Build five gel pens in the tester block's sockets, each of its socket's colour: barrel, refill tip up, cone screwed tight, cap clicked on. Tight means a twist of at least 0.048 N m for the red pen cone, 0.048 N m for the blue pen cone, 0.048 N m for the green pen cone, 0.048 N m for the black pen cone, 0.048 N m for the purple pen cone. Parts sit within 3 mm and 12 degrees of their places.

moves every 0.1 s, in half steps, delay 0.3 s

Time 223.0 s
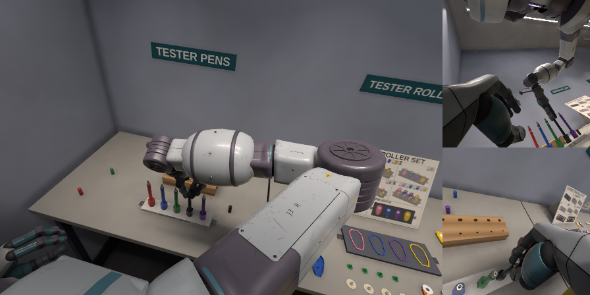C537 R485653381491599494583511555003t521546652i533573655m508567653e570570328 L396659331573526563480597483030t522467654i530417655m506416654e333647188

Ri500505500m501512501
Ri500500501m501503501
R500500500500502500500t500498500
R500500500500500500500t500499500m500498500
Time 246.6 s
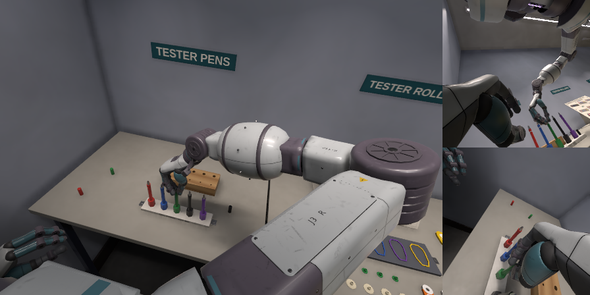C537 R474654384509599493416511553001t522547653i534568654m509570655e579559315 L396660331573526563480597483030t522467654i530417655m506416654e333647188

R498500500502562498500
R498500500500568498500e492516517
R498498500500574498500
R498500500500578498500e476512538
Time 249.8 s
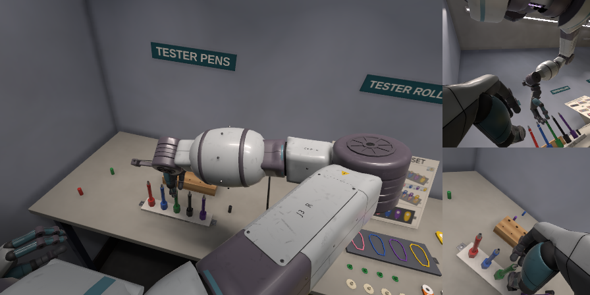C537 R473652384502599489492511599022t521537653i533579655m509579655e576562319 L396659331573526563480597483030t522467654i530417655m506416654e333647188

R502498502500434502500e500464490
R500496502499438504500
R499494504499440504500
R502500502500440502500
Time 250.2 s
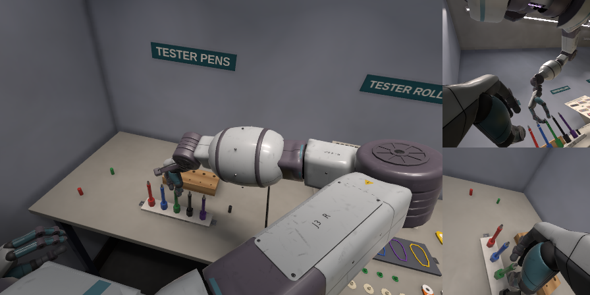C537 R474652384507599491440511579022t521537653i533579655m509579655e579558313 L396660331573526563480597483030t522467654i530417655m506416654e333647188

R502500502500440500500e503536507
R500500500498440502500e504564509
R500502500498438502500
R500504500498430500500
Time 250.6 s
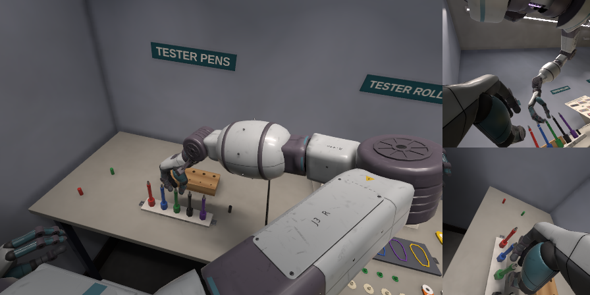C537 R474650385510599496411510545022t521537653i533579655m509579655e579560314 L396659331573526563480597483030t522467654i530417655m506416654e333647188

R500500502498422500500
R498502502498414500500e465526552
R498504502498404500500
R498504502498396498500e442514572
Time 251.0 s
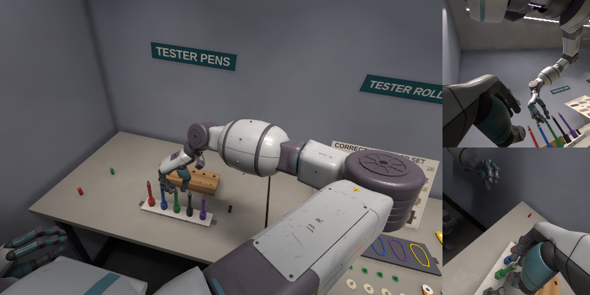C537 R474651385510599501401510494022t521537653i533579655m509579655e577571319 L396660331573526563480597483030t522467654i530417655m506416654e333647188

R498506502498390498500
R497504504498388498500e432500572
R498506502498390498500e431480567
R498506500501392496500e435472558
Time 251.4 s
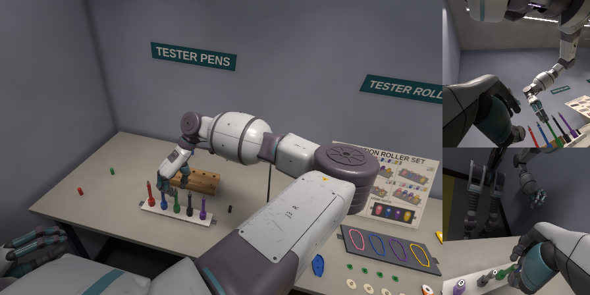C537 R474651385506599508433510426022t521537653i533579655m509579655e566575333 L396659331573526563480597483030t522467654i530417655m506416654e333647188

R498506500501390496500e441480549
R498506500501394496500t500501501i500497500m500497500
R500506502501416496500t500504501i500495500m500495500e464488527
R500504500501442496500t500504500i500494500m500495500
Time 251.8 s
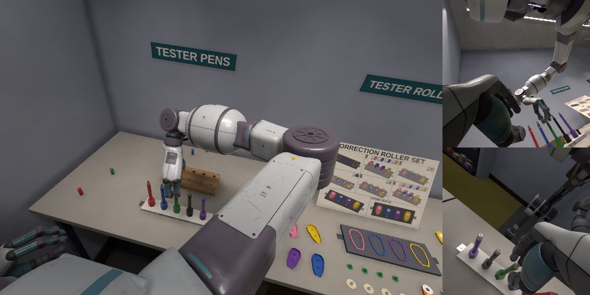C537 R473653386497599510509511401022t521537653i533579655m509579655e554571344 L396660331573526563480597483030t522467654i530417655m506416654e333647188

R502500500501470496500t500506500i500494500m500494500
R500500500t500506500i500494500m500495500
Rt500505500i500494500m500494500
Ri500494500m500494500
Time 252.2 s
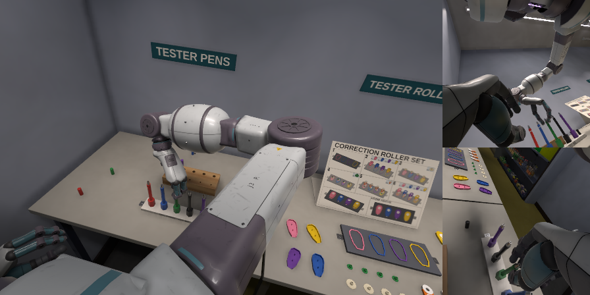C537 R473654385494599508553510416012t522541653i534573655m509573655e549570348 L396660331573526563480597483030t522467654i530417655m506416654e333647188

Rt500505499i500497499m499498499
Rt501512496i499496497m499496497
R500502502500518500500t502518494i498494497m499494496
R500502500500542500500t502517494i498493497m499492496e512506492
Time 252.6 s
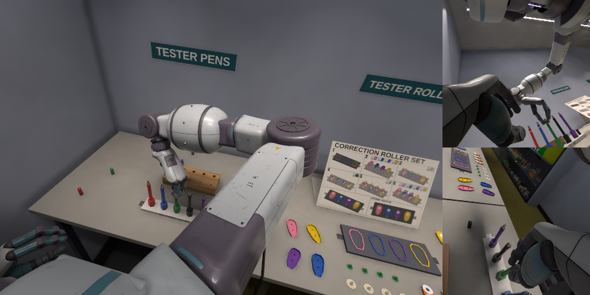C537 R473653385494599508553510416005t521543654i534568655m509569656e548570348 L396660331573526563480597483030t522467654i530417655m506416654e333647188

R502500498500570500500i498492497
R504500501500594500500e536512473
R504502501500608500500t501514495m500491496e549510461
R502500500500614502500e560510449
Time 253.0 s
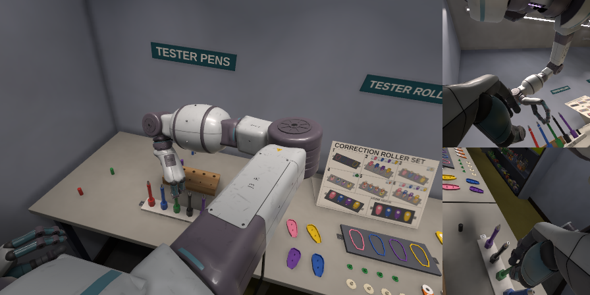C537 R473654386498599510526510404001t522548653i534568654m508570654e551571347 L396660331573526563480597483030t522467654i530417655m506416654e333647188

R502500498500614502500e566508440
R504502499502614502500e567502432
R502502498502612502500
R502500498502610502500e562488427
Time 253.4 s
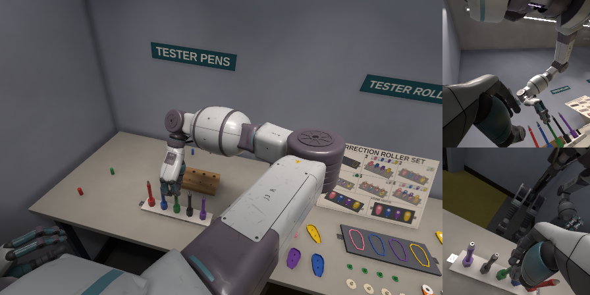C537 R473654385507599508446511416001t522547653i534568654m509569654e562573337 L396660331573526563480597483030t522467654i530417655m506416654e333647188

R502500498502600502500
R502500500502590502500e540474443
R502500500502582502500
R500500500504574503500e522468462
